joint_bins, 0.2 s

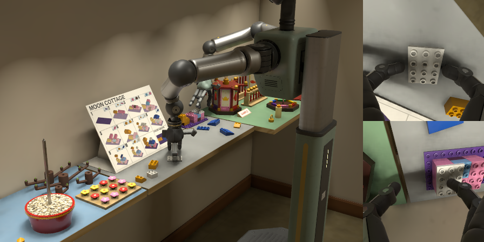R joints 95 35 -111 87 -67 8 55, 580 -194 858, 1 11 -99, 3 99 11, 72, tips 0 -46 145, 23 103 129, 0 44 147, -23 100 131. L joints 90 72 -119 119 -64 -14 80, 375 369 785, 0 -1 -100, -59 81 -1, 53, tips 0 36 133, 23 -101 131, 0 -34 134, -23 -98 133. Torso joints 723. Base. Camera -742 1928 1603, 54 -78 -32, -82 -57 0

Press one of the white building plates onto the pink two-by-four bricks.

126 128 128 129 130 126 128 147 128 128 128 128 128 128 128 128 128 128 128 128 128 128 128 128 128 128 128 108 128 128 128 128 128 128 128 128 128 128 128 128 128 128 128 128
